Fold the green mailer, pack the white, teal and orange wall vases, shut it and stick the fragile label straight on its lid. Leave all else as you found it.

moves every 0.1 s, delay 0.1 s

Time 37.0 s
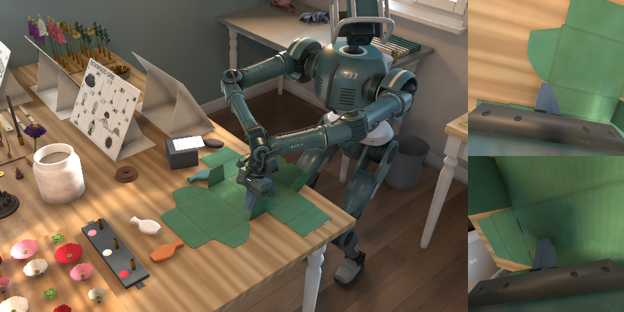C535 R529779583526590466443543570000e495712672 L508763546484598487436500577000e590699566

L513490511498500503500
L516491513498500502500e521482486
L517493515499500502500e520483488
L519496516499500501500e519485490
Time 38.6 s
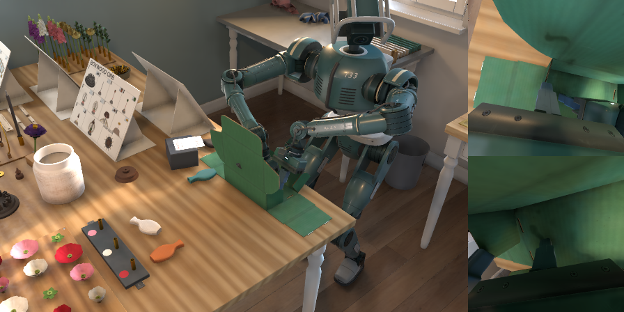C535 R529778583526590466443543570000e495711672 L534760567468591474437499578000e616683552

R490462515511508505500
R489459517513511506500
R491460517512512506500
R490473519511515504500
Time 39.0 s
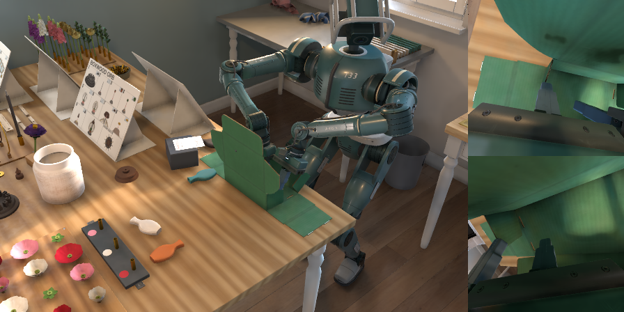C535 R526764589518596477449529581000e494700672 L534760567467591475437499578000e617683552

R490486519508517502500e499481506
R492494518506517501500
R493496517505518501500
R492497517505518501500
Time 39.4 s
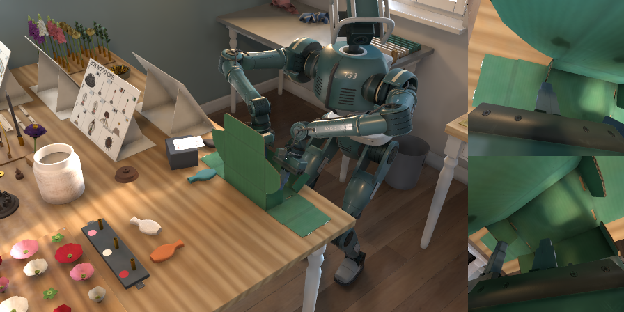C535 R522755597509598485469517594000e493691675 L534761567468591474437499577000e616684552

R493498517504518501500
R493497518504518500500
R493497518505518500500
R493497518505518501500
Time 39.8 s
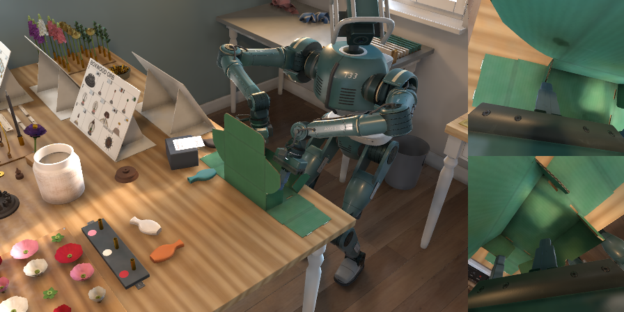C535 R519753605505599489496511599000e492688680 L534761567468591474437499577000e616684552

R493497518504518501500
R493497517504518501500
R494497517505517500500
R494497518504518500500
